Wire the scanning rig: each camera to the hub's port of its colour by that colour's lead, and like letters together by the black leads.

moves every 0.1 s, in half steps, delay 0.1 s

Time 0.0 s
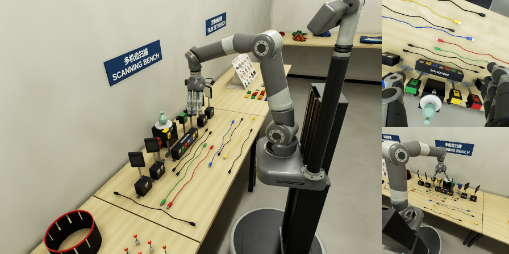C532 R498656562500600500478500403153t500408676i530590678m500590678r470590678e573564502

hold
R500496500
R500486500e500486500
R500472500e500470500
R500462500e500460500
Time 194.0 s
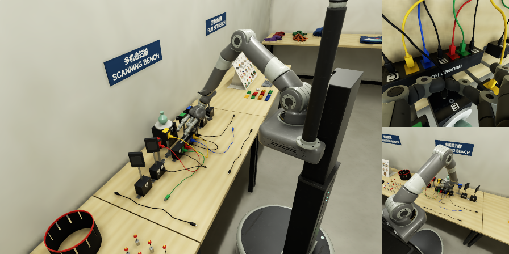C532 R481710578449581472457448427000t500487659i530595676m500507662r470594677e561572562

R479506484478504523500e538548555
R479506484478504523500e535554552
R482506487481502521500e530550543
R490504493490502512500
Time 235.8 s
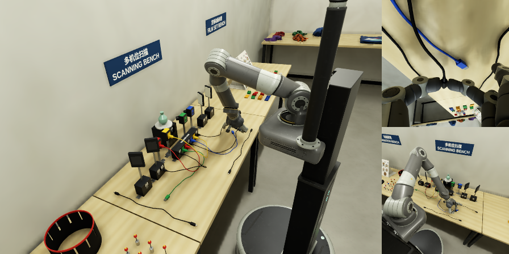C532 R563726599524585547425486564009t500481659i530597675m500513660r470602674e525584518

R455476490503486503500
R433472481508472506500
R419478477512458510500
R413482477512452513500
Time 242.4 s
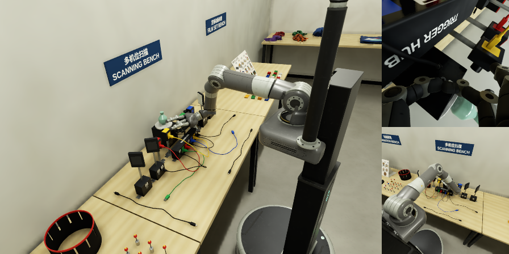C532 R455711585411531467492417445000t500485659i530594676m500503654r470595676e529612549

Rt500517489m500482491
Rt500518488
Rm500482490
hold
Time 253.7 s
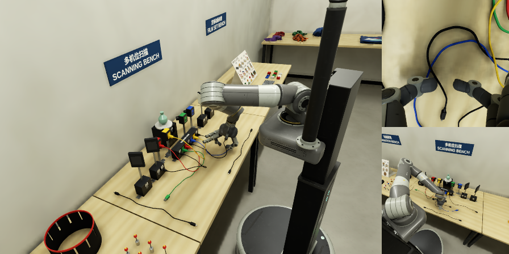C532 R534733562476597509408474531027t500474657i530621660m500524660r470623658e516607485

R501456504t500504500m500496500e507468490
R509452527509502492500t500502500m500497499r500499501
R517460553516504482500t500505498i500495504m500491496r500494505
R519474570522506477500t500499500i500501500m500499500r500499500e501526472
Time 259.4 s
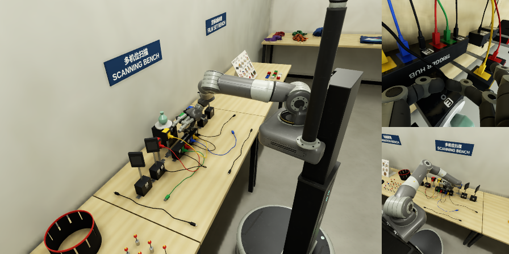C532 R471710578439566456467428439000t500486658i530595676m500510660r470595676e519610526

R499500499i500508496r500507497
Rm500495497r500506497
hold
Ri500503499r500503499
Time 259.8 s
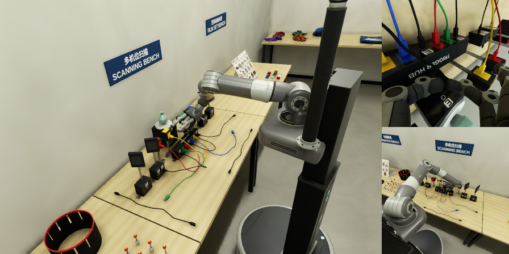C532 R471710578439566456467428439001t500486658i530602673m500510661r470602673e519610526

R500500500
hold
hold
R486504502505502509500r500501499
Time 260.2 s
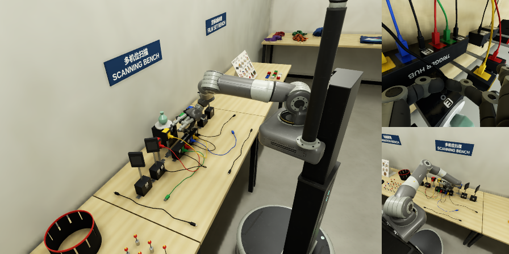C532 R471710578439566456466428439001t500486658i530605671m500510661r470605672e519610526

R473510506508506517500
R470514506508506517500r500500499
R476512506508504514500r500499500
R486508502504504510500
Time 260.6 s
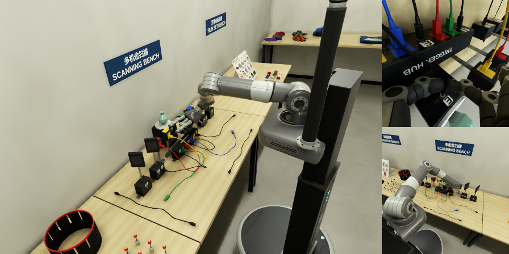C532 R465712579431561461472428436001t500486658i530605672m500510661r470605671e518612526

R496502501501502504500
hold
hold
R494502503
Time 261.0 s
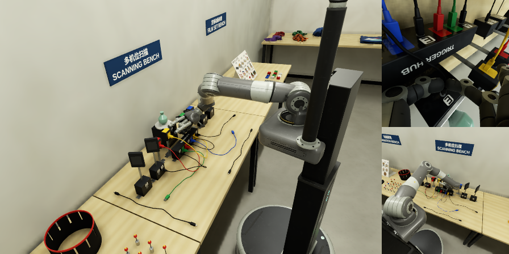C532 R464713579429559463474428436001t500486658i530605672m500510661r470605671e518613526

R489502502
R489502502i500499500r500499501
R490502504
R490502504i500498500r500498501
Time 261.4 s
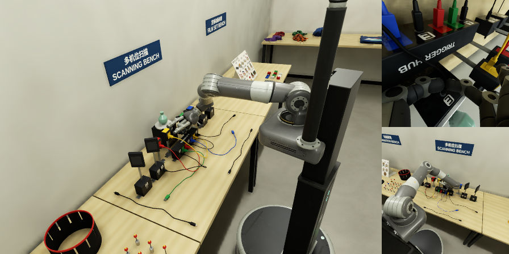C532 R462713580429559463474428436001t500486658i530604672m500510661r470604671e518613526

R490500504
R490498507t500503499i500499501m500494497
R487498507t500504498i500498502m500493496r500497501
Ri500495503m500492496r500495502
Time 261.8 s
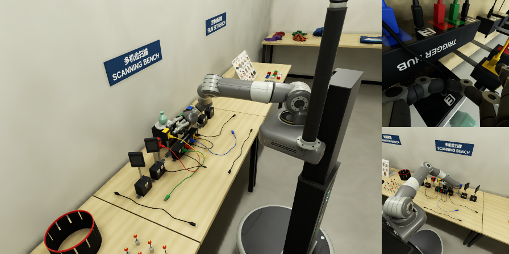C532 R461714581429559463474428436000t500486658i530603672m500510660r470602672e519614527

Rt500505498i500494503m500491495r500495503
Rr500496502
Rt500506497i500497501m500490494r500496502
Rt500507497i500499500m500488493r500497502
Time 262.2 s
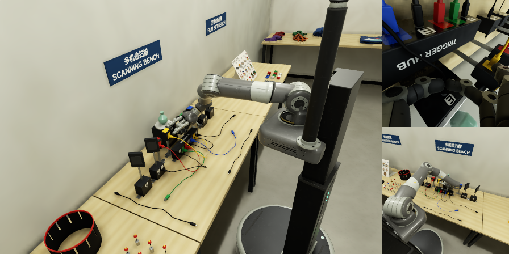C532 R461714581429559463474428436000t500486657i530597675m500509660r470599674e519615527

R487496504t500511494i500501500m500482489r500498501
R484494504501502501500t500512493i500501500m500480487r500497502
R480492508i500499501m500480487
R476492509501502501500r500496502
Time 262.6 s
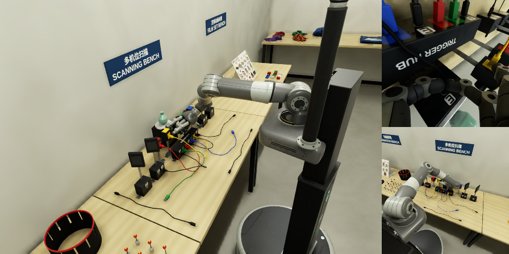C532 R460714581428559463473428436000t500487657i530597675m500509660r470599674e519614527

R471492513i500498501e499508499
R473492512
R471490513
hold
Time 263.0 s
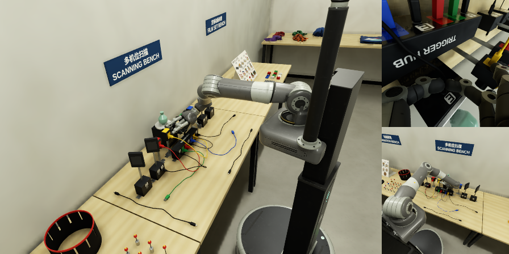C532 R459713581428559464473428436000t500487657i530595676m500509659r470598675e518615527

hold
R484494507t500511494i500502499m500482489r500499500
R494498503t500505497i500514492m500491494r500509495
R496498501t500497500i500523486m500504499r500513493
R496498501t500495501i500518489m500508500r500521487
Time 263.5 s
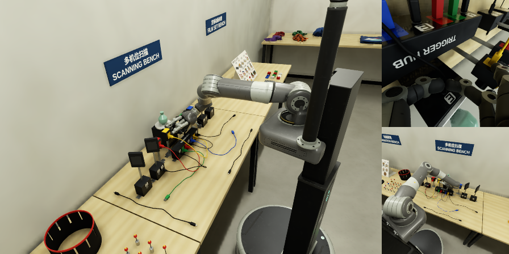C532 R459714581427559465473428436000t500487657i530599674m500509660r470599674e518615526

Rt500494502i500515489m500508501r500516489
Rt500494502i500510492r500513490
Rm500502501r500507494
R499498501t500495502r500504496
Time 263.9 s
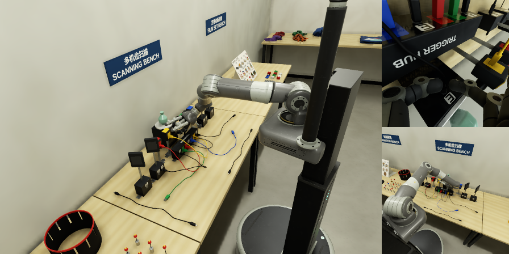C532 R459713581427559464473428436011t500483657i530621660m500517660r470621661e518615526

R508490503t500498501m500499500
R524480505t500501500
R538476503
R545474496t500499500m500502500
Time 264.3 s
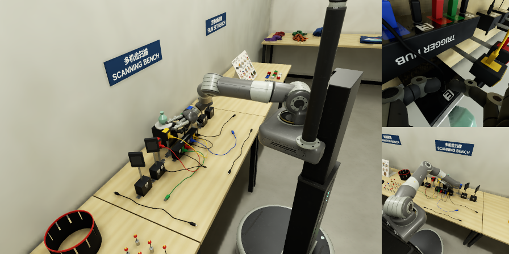C532 R462711582427559464473428436014t500480658i530625657m500517660r470624657e519612527

R554470485e502466487
R564468478e502464485
R566472482500502497500e503464486
R567476492503504494500e503468486
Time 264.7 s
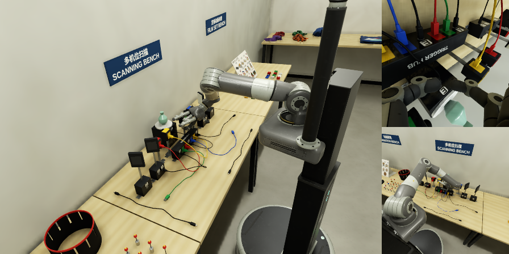C532 R474705579427559465473428436016t500479658i530625657m500518660r470624657e519605524

R578478501509508489500e501472475
R592476513512512483500e498474466
R597478522514516476500e496482460
R597480530514520474500e493492457
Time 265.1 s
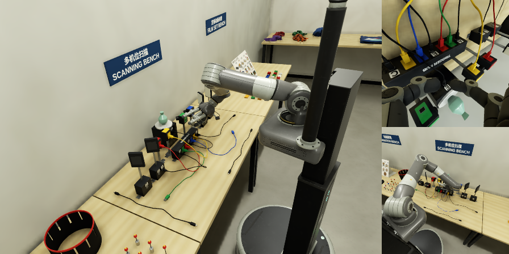C532 R492700579430567474463435434017t500479658i530625657m500519660r470624657e519598519

R595482532514522471500e493502457
R594482533511524468500e492510459
R594482536510526466500e491516464
R595484537507526466500e490520471
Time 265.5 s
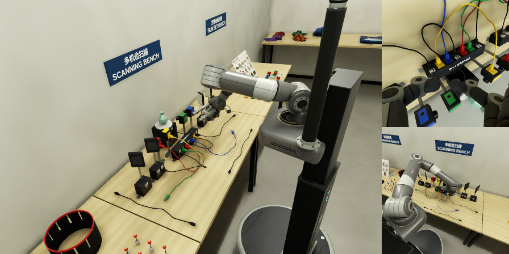C532 R513696586443582491440452436017t500479658i530625657m500519660r470624657e518597510

R596484536504526466500e492526486
R594482536504524469500e493526496
R585484533501520475500e497522514
R574486529501516480500e499520523
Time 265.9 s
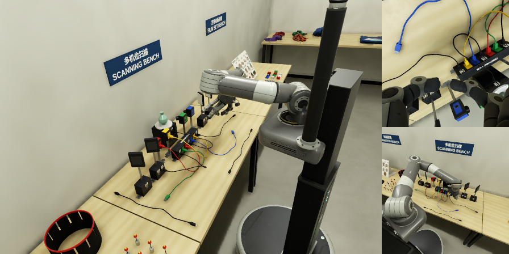C532 R535692594464593504419471448017t500479658i530625657m500519660r470624657e516602507

R557490523499510487500
R538492514
R518496508500500497500
hold
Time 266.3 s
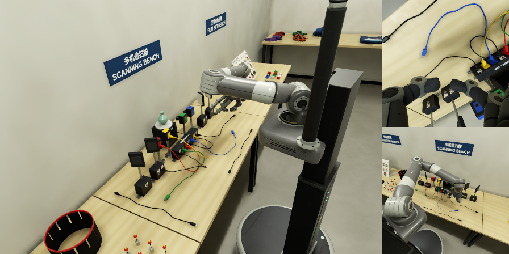C532 R548689599473596506413478455017t500479658i530625657m500519660r470624657e517603512

R500500500
hold
hold
hold
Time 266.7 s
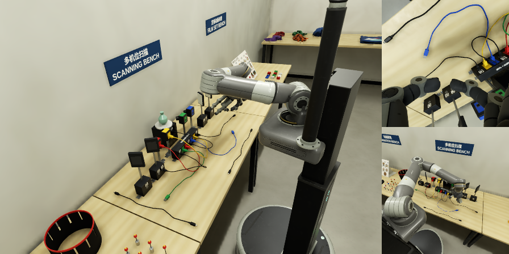C532 R549689600474596506413479455017t500479658i530625657m500519660r470624657e517604512

hold
R500502503
R501504510503502503500
R501508518506502503500e504496513
R501510524506502503500e504492516
R500510530507504504500e506492521
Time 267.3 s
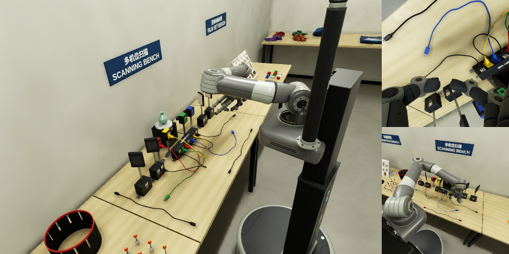C532 R549690602473596508413479455017t500479658i530625657m500519660r470624657e517603514

R503514535508504506500e508492526
R504516540511504506500e509490527
R505518547512506508500e512486533
R505518553515508508500e514482536
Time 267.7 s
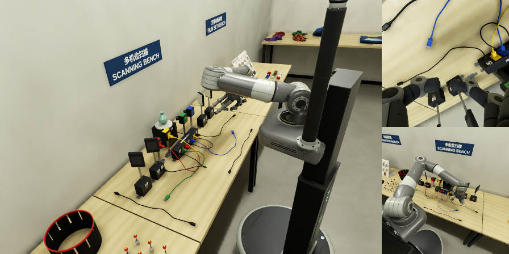C532 R549693610469594515413478456017t500479658i530625657m500519660r470624657e519601520

R511520558517508506500e517486542
R513520561517510506500e518486543
R518520566517512506500e521482546
R523520569518514505500e525480548
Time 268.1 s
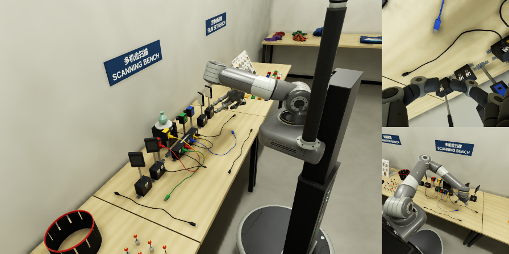C532 R551698623465590527411478459017t500479658i530625657m500519660r470624657e523598529

R529520569520516504500e529478549
R533518568520520504500e532478549
R539516568520522501500e537474548
R543516567518522499500e541474550
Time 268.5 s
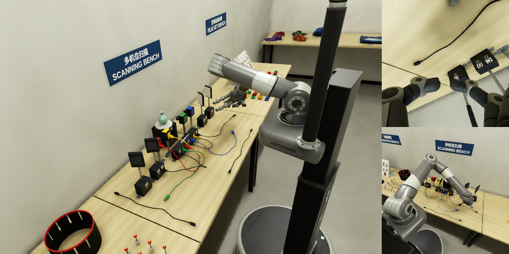C532 R557702639467584543408480468017t500479658i530625657m500519660r470624657e529593541

R549514564516524499500e544474550
R553512560513526496500e548474548
R558512553512528495500e551472546
R561512547509530495500e552474544
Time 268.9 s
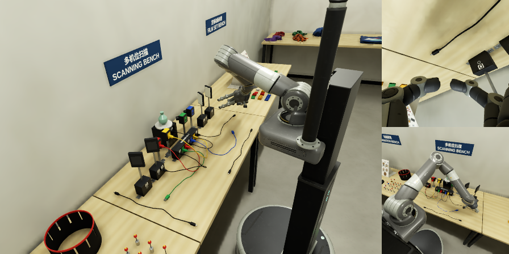C532 R568706654477578558403484483017t500479658i530625657m500519660r470624657e540587553

R564512539506530495500e557472543
R561508530503530494500e560470537
R559508522497532494500e558472533
R552506515493530496500e558472530
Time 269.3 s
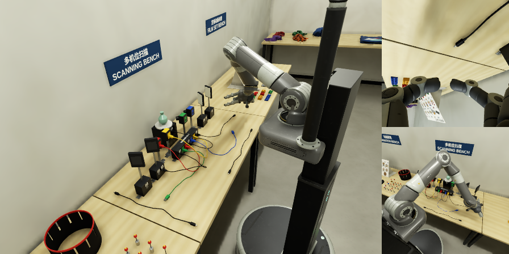C532 R582708663494576565401488505017t500479658i530625657m500519660r470624657e552581562

R544506509490528495500e557474526
R537504504489526497500e552478520
R527502500487524498500e546482517
R517502495485524498500
